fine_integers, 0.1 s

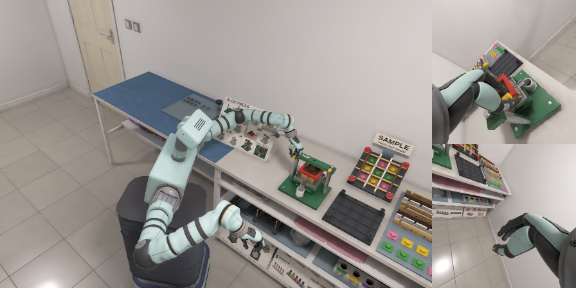R 459 -401 312, 0 0 -100, 100 8 -1, 17, tips 13 24 105, 20 54 105, 5 54 105. L 647 267 213, -3 -4 -100, -87 49 1, 5, tips 14 -27 104, 13 -51 105, 6 -38 52. Base. Camera 417 -1038 1240, -12 79 -61, 98 17 3
45872,-40058,31197,-21314,-23064,92,1750,1301,2424,10450,1977,5431,10524,541,5437,10514,64720,26702,21282,15666,-26672,339,489,1372,-2685,10395,1304,-5084,10516,569,-3785,5217,0,0,0

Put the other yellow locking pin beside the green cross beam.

45880,-40054,31193,-21318,-23068,90,1776,1308,2405,10453,1974,5427,10525,539,5440,10511,65227,27673,21282,15635,-26803,311,0,1487,-3373,10197,1417,-4369,10283,568,-3789,5212,11,-10,-5
